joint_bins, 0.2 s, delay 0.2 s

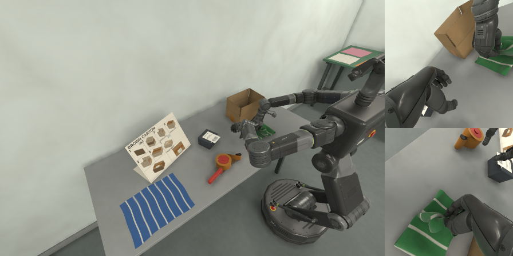R joints 69 -4 -86 59 76 -70 -28, 452 104 846, 0 -38 -92, -1 92 -38, 1, tips 14 41 123, 21 57 125, 4 57 125, -13 57 122, -28 57 109. L joints 75 80 -94 116 57 -35 31, 436 331 933, 8 -3 -100, -94 34 -9, 44, tips 15 -18 124, 21 -77 125, 4 -76 125, -13 -77 121, -28 -79 109. Torso joints 347. Base. Camera -254 1032 1876, 67 -33 -67, -50 -86 -8

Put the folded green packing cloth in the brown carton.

128 128 128 128 128 129 128 50 128 129 128 128 130 128 127 130 128 128 131 127 128 131 128 128 128 128 128 128 128 128 117 128 128 128 128 128 128 128 128 128 128 128 128 128 128 128 128 128 128 128
